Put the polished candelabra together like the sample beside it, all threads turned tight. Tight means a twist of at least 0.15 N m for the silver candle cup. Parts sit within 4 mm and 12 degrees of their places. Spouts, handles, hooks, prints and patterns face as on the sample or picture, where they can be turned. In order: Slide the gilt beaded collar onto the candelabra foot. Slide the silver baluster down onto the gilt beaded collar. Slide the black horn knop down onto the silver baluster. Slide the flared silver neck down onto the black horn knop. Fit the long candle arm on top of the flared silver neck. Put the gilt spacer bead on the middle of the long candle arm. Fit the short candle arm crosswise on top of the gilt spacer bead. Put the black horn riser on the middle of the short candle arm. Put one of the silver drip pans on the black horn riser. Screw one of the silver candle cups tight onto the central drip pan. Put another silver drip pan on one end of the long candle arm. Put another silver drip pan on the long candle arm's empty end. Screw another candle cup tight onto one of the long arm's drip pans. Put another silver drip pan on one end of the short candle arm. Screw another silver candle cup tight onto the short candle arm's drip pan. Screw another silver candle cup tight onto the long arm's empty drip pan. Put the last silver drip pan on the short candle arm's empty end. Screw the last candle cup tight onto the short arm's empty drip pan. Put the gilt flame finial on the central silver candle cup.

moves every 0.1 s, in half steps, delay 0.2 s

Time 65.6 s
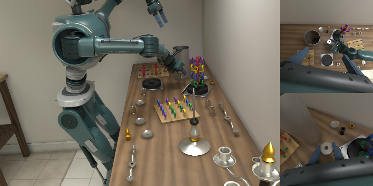C525 R548636614552568552570500429036e503569518 L528570628540591488471500404110e456531691

R447408477500490500500e502424458
R447410477498490500500e496426458
R447408477500490500500e490426459
R447408477500488502500e486430459
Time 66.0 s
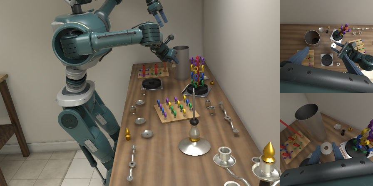C525 R537616609548568555576500435036e503553508 L528570628540591488471500404110e456530691

R449406477500488502500e482432459
R454408469500490500500e475432453
R462412458500490500500e469438444
R482422439500490500500e464452426
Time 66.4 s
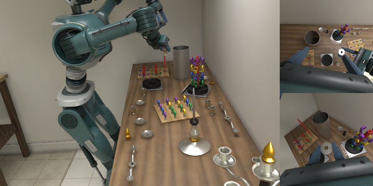C525 R525595603543568559581500441036e499537498 L528570628540591488471500404110e456530691

R503438422500490500500e461470410
R525458410502488500500e460494406
R541478407502490500500
R549492411500490500500
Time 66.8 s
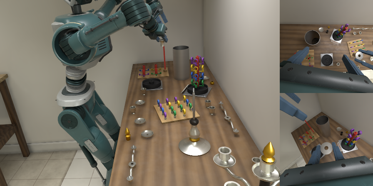C525 R525582587538568562585500448036e491531479 L528570628541591488471500404110e456530691

R549498417500490500500
R540498436
R526498456500496498500
R513500479
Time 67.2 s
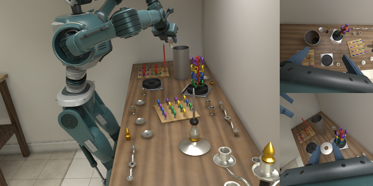C525 R535581569533568565589501454036e485538465 L528570628540591488471500404110e456530691

hold
R500500500
hold
B500499500
B500496497
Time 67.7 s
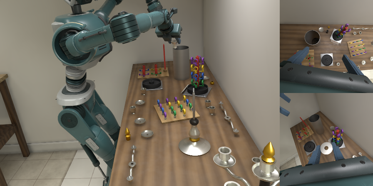C525 R536581566533568565589500455036e484540463 L528570628540591488471500404110e456530691

B501490493
B502484488
B503478484
B503473480
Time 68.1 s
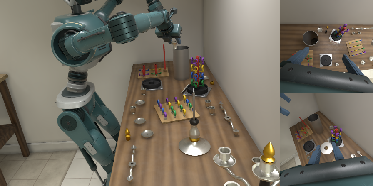C525 R536581560534568564588500453036e482540458 L529570622540591487469500405110e458530686

B504469477
B504467476
B504467476
B503468477
